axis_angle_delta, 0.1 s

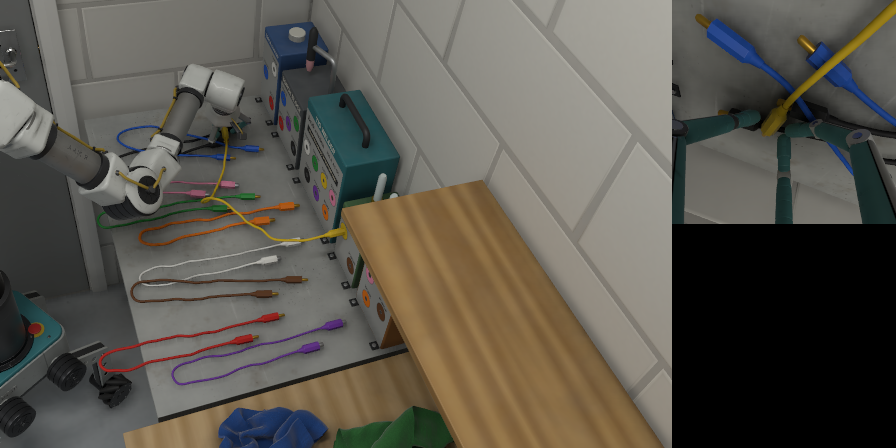R 671 -189 27, 33 36 -87, -73 68 0, 21, tips 0 -36 199, 5 5 199, -7 4 200. Base. Camera -438 -1157 1372, 59 30 -75, 58 -81 13

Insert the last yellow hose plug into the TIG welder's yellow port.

position: -0.1 0.0 -0.3; rotation: -0.68 0.74 0.00 0.5; gripper: 2.3; thumb: 0.0 0.0 0.0; index: 0.2 0.0 0.1; middle: 0.0 0.0 0.0
base: 0.0 0.0 0.0
